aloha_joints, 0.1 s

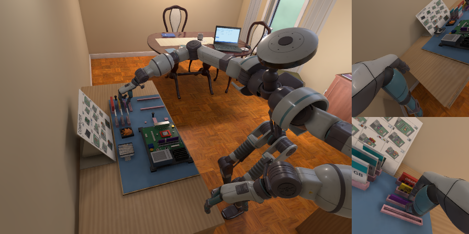R joints 120 72 -112 84 69 -31 35, 800 -607 58, 9 -1 -100, 99 -12 9, 3, tips 22 42 153, 24 75 155, 9 54 93. L joints 56 100 -29 129 86 -49 18, 557 415 237, -1 1 -100, -94 34 1, 119, tips 22 14 152, 30 -130 154, 6 -130 154. Torso joints 428. Base. Camera 918 674 949, -31 -72 -63, -94 33 9
[0.973, 1.748, -0.504, 2.245, 1.493, -0.847, 0.316, 1.00, 0.022, 0.014, 0.152, 0.030, -0.130, 0.154, 0.006, -0.130, 0.154, 2.088, 1.265, -1.956, 1.471, 1.203, -0.546, 0.603, 0.02, 0.022, 0.042, 0.153, 0.024, 0.075, 0.155, 0.009, 0.054, 0.093, 0.428, 0.000, 0.000, 0.000]

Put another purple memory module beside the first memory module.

[0.973, 1.749, -0.505, 2.245, 1.493, -0.846, 0.316, 1.00, 0.022, 0.014, 0.152, 0.030, -0.130, 0.154, 0.006, -0.130, 0.154, 2.074, 1.261, -1.956, 1.466, 1.191, -0.533, 0.613, 0.02, 0.022, 0.042, 0.153, 0.024, 0.075, 0.155, 0.008, 0.054, 0.093, 0.428, 0.000, 0.000, 0.000]
